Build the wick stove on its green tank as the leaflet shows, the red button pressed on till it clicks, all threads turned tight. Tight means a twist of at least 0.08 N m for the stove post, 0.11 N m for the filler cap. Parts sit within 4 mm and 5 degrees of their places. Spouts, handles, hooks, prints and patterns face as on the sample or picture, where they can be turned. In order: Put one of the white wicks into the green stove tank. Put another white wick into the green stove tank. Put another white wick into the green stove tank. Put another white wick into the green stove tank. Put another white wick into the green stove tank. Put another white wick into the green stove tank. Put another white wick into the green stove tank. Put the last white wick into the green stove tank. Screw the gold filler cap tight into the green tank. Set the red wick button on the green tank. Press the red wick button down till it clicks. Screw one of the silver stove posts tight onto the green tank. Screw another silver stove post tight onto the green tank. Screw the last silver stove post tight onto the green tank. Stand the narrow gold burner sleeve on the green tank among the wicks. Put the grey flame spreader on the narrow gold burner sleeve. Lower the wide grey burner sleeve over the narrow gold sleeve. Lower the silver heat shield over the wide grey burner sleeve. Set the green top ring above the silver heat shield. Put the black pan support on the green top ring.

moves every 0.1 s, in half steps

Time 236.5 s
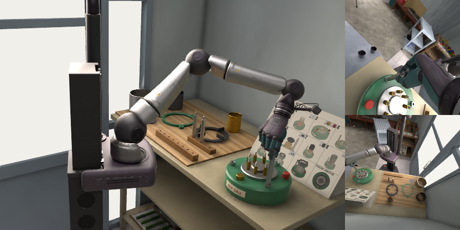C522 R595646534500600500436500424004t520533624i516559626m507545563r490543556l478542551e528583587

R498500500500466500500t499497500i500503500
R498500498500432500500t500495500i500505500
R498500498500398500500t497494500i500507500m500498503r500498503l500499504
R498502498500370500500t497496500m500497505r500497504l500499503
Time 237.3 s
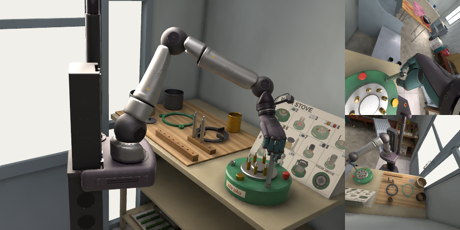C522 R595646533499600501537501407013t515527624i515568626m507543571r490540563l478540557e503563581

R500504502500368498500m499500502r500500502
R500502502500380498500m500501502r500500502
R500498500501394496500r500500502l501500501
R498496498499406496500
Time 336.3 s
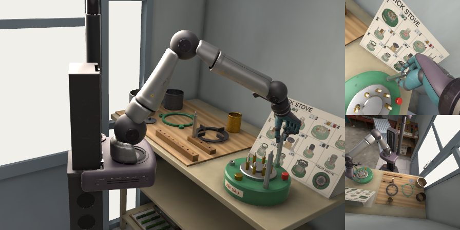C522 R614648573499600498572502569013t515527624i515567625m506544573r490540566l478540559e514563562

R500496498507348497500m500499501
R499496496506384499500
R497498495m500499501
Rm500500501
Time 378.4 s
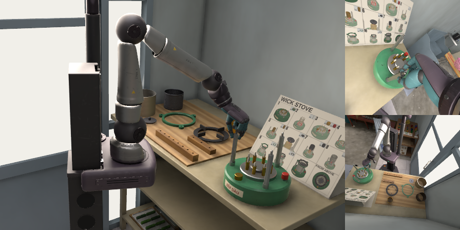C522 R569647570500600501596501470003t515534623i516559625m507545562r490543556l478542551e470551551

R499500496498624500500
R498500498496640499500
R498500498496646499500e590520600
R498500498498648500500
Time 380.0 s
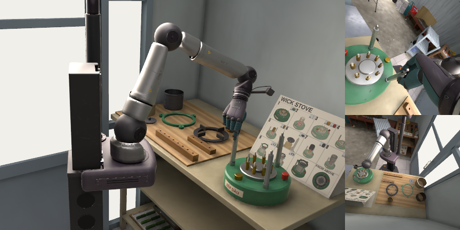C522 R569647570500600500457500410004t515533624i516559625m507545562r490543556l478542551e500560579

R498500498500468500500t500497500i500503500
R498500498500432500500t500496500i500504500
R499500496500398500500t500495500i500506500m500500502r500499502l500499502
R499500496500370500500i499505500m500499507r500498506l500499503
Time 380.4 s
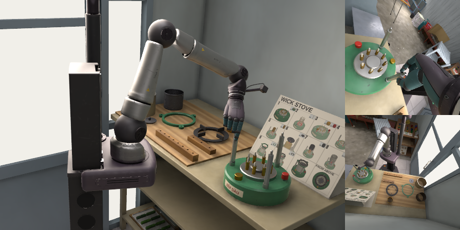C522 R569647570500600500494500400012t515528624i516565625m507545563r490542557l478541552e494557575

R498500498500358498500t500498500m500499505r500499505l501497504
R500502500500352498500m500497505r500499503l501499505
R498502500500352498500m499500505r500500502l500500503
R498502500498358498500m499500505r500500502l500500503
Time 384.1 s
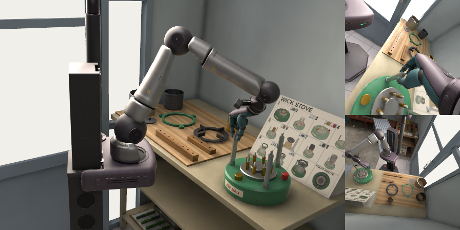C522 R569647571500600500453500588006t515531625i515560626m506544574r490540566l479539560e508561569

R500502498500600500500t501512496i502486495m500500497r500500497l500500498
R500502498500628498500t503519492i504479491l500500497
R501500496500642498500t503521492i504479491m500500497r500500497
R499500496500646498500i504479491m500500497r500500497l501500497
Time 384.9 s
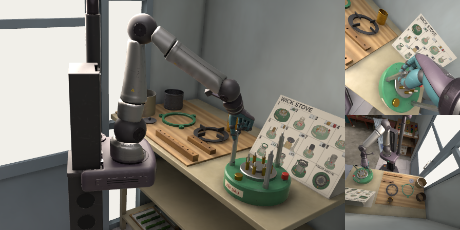C522 R569647571499600500569500572003t512533623i519559626m506544568r490540560l479540555e477551557

R499500496498576498500i502479491m500500497r500501497l500500498
R498500498498570498500
R498500498498564498500t503519493m500500497l500501498
R498500500500560498500
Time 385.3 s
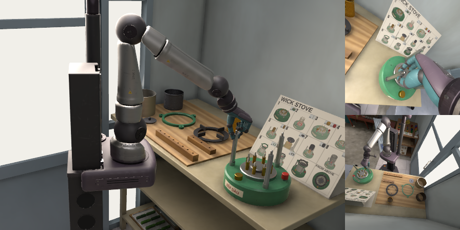C522 R569647570500600500593500537003t516534624i521560626m506544565r491541557l479540553e469551550

R498500500500558500500i499477490m500501498r499501499l500501499
R500500500500558500500
R500500500498564500500t506519493r499501499l500501499
R498500498498570500500t504519493i504479491r500502499
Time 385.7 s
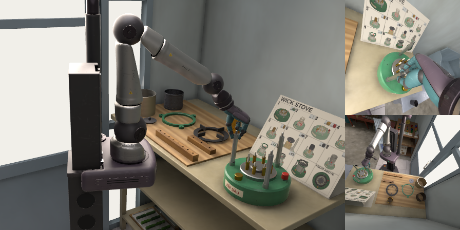C522 R569647570500600501600500501003t517534624i515560625m506545563r490542556l478541551e468551549

R498500498496574499500
R500500498496580499500
R501500496496600499500
R501500496498622500500t501518493
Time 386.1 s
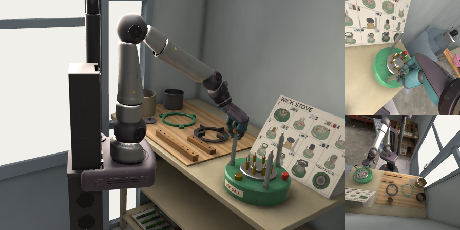C522 R569647570500600501591501459003t518534624i516559625m506545563r490543556l478542551e471551552

R498500498498638500500
R498500498498646500500e584518600
R498500498498648500500
R498500498498648502500
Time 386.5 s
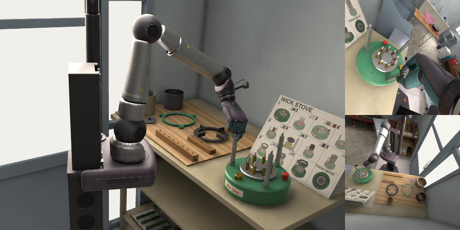C522 R569647570501600502538501407004t518533624i516559625m506545563r490543556l478541551e484553566

R498500500498648502500
R498500500498638502500
R498500500498600502500t500520493i504479492
R498498498500556502500
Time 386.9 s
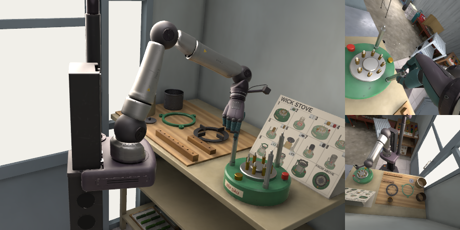C522 R569647570501600500465500406004t517533624i517559625m506545563r490543556l478542551e497560579

hold
Rt503520493i497478490
Rt507521493i496479490
R501500496t508520493
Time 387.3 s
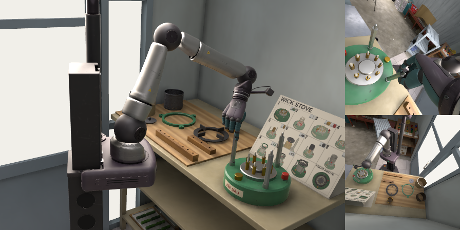C522 R569647570501600500456501410003t512533624i523557626m506545563r490543556l478541551e499561580

R501500496500498500500t504510497i497488495
R498500498500494500500t499501500i506499500
R498500498500484500500t497499499i507501500
R498500498500474500500t498497500i505503500
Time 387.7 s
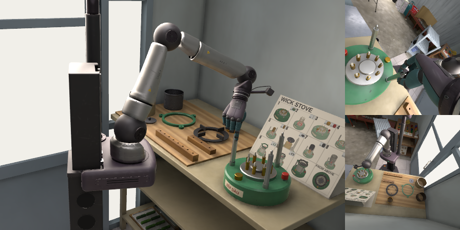C522 R569647570501600500458500409006t513531624i523558626m506545563r490543556l478541551e499560580

R498502498500446500500t500494500i500508500m500499503r500498502l500499502
R498500498500412500500t501494500i496508500m500500506r500499504l500499503
R498500498500380500500t502498500i494506500m500500506r500498507l501498506
R498500498500362500500i494502500m500500506l500500504
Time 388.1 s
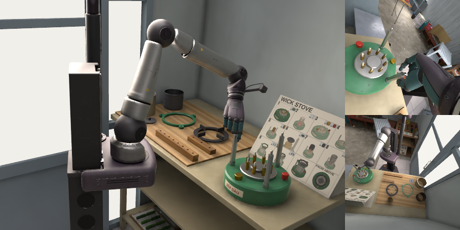C522 R569647570500600501496501400015t514525624i521566626m506545568r490542560l478540554e491556574

R498500498498354500500m500499505r500500504l500500502
R498502500498352500500i497500500m500499504r500500502l500500502
R498502500498354498500i498500499m500499503r500500502
R498502502500360498500r500500502
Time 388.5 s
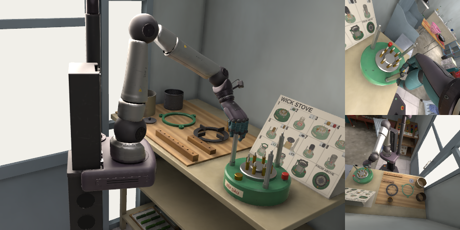C522 R569647570499600500569501428013t514527624i516567626m506544573r490541564l478540557e477552559

R498502500500374498500i499500500m500500501r500500502l500500502
R498500500500396498500r500499501
R500500498500416498500r500499501l501500501
R500500498500430498500l501499501
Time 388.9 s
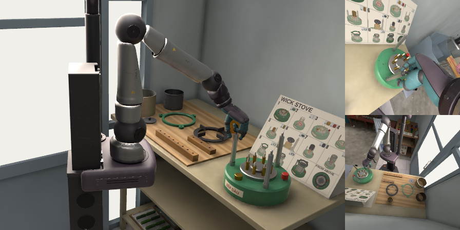C522 R569647571499600500598501481014t514527624i516567626m506543574r490540566l478540559e469551550

R500500498500436498500
R501500496500440498500
R501500496500440498500
R500500498500440498500
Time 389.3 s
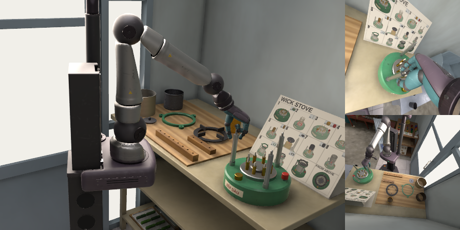C522 R569647570499600500599501511014t514527624i516567626m506543574r490540566l479539560e468551549

R500500498500440498500
R500500500500440498500
R500500500500434498500
R502500500500422498500
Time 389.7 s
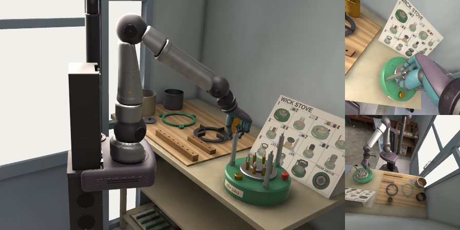C522 R569647570499600500589501546014t514527624i516567626m506543574r490540566l479539560e471551552

R502500500500412498500e567506564
R504500501500398498500
R502500502502382498500
R500500500502366498500
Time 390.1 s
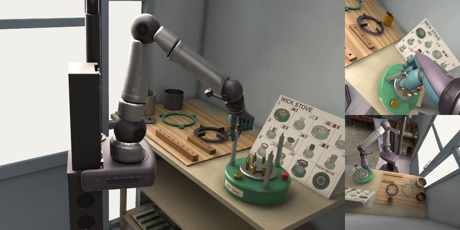C522 R569647570500600499561501579014t514527624i516567626m506543574r490540566l479539560e483552562

R498502500502356498500
R498502498502352500500e627548538
R496502497502352502500
R496502497502372502500
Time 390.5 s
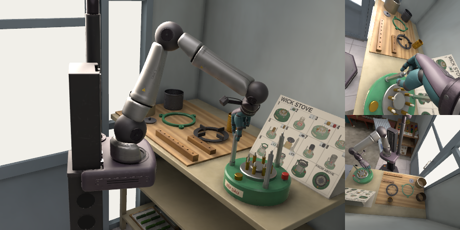C522 R570647571502600499479501598014t514527624i516567626m506543574r490540566l479539560e503559569

R496502497502414502500
hold
R496502497
hold
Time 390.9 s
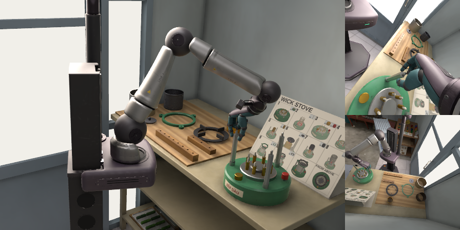C522 R569647571501600501445500583014t514527624i516567626m506543574r490540566l479539560e509562570

hold
R498502498500502500500t501504500i500495500
R498502498500504500500
R498502498500508500500i500495500
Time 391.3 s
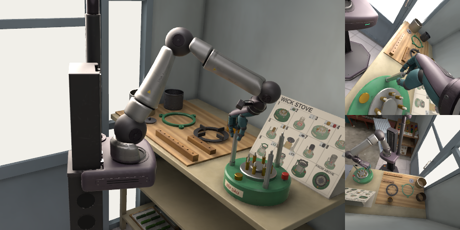C522 R569647571500600501445500583009t515529624i516564626m506543574r490540566l479539560e510562570

R498502498500510500500t500503500i500494500
R498500498500518500500t500499500i500494500
R498500500500530500500t500499500i500498499e483492503
R498502500500564500500t501508498i501492497m500500499r500500499l500500499
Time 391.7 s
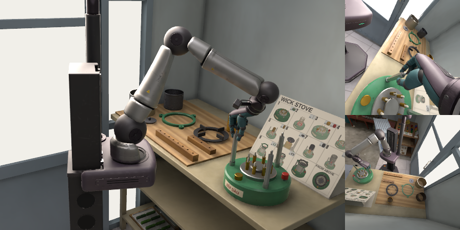C522 R569647571500600500455500589008t515529624i515560626m506544574r490540566l479539560e508562570

R500502498500600500500t502517495i503485494m500500497r500500497l500500497
R499500496500628500500t503522493i504480492l501500497
R499500496500642500500t502520493m500500497r500500497e380454470
R498500498500646498500t502520493i503480492m500500497r500500497l501501497
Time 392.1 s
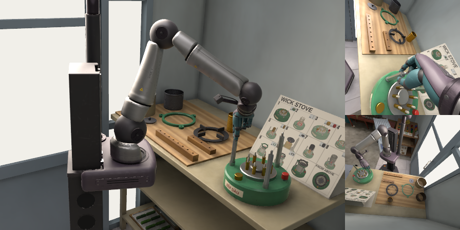C522 R569647571500600499520501598004t514532624i519559625m506544571r490540563l479539557e496556567

R498500498502644498500m500500497r500500497
R498500498502626498500t504519493m500500497r500500497
R499500496502604498500t506519493i499480491m500500497r500500497l500500498
R499500496500586498500t507519494i498479491m500500497l500500498
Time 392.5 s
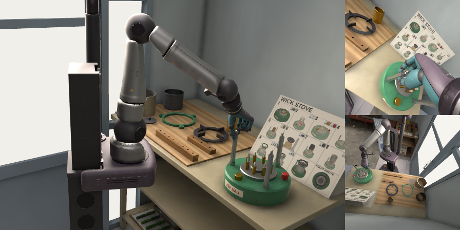C522 R569647571499600500577500564002t512534623i521558625m506544567r491540559l479540554e477551558

R499500496498576498500
R501500494498568498500t508518494i500479491m500500497r500501498l500501498
R501500494498564498500
R501502494498560498500
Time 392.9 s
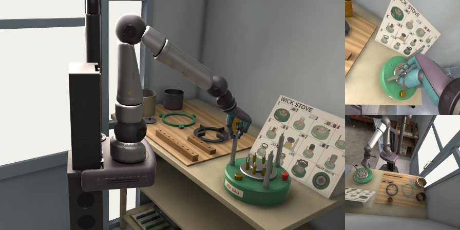C522 R569647571499600500595500530002t520535623i516560626m506544564r491541557l479541552e469551550

R499500496498560498500t499517494m500501498r499501499l500501499
R499502496498558500500
R499500496498564500500
R499502494498568500500t498516494r500502499
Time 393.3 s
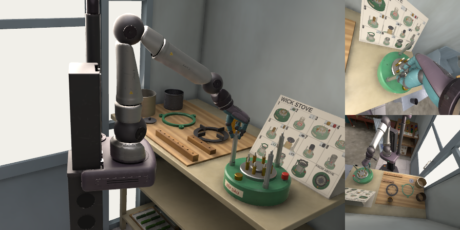C522 R569647571500600501600500502002t519535624i516560626m506545562r490541556l478541551e468551549

R499500494498574500500
R500500492498580500500
R498500491498598500500
R498500491498620500500
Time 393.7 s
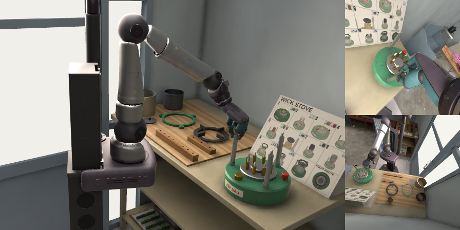C522 R569647571500600502592501461003t519535624i516560626m506545562r490543556l478541551e471551552

R497500493496638499500
R495500493496646501500
R495500495496648501500t497517494i503478491
R493500495498648502500
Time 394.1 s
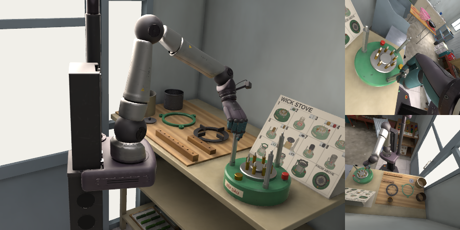C522 R570647570501600501530501405003t518534624i516559625m506545562r490543556l478541551e483553566

R493500496500650502500
R492500498499642504500
R492500498499604504500t497519493
R494500501499560504500
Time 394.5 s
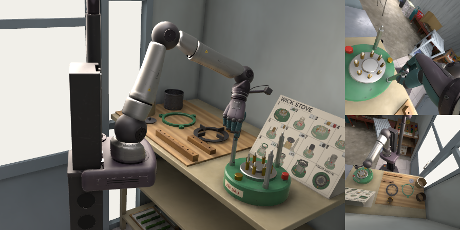C522 R570647570502600500462501408003t517533624i516558625m506545562r490543556l478541551e497559579

hold
hold
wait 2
R498502498500500500500
hold
